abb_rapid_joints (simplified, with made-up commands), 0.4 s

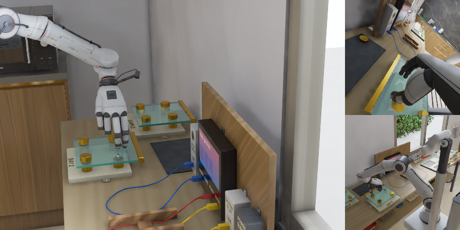R joints -24 38 85 -62 90 100, 646 121 80, 0 0 -100, 3 -100 0, 64, tips 29 20 177, 33 105 178, 8 105 178, -14 57 94, -30 55 84. Torso joints 510. Base. Camera 553 -1736 829, 14 93 -34, 99 -16 -3
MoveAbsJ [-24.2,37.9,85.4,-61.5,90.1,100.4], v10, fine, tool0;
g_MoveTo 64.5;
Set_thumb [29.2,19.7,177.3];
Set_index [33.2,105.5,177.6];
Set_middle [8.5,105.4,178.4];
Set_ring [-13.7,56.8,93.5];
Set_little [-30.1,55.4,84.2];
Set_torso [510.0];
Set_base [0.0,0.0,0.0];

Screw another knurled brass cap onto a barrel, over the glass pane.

MoveAbsJ [-23.5,34.5,91.2,-61.3,87.0,102.3], v80, fine, tool0;
g_MoveTo 54.3;
Set_thumb [20.6,28.8,176.6];
Set_ring [-13.8,56.7,93.5];
Set_little [-29.8,55.4,84.2];
Set_base [-0.2,-0.2,0.0];
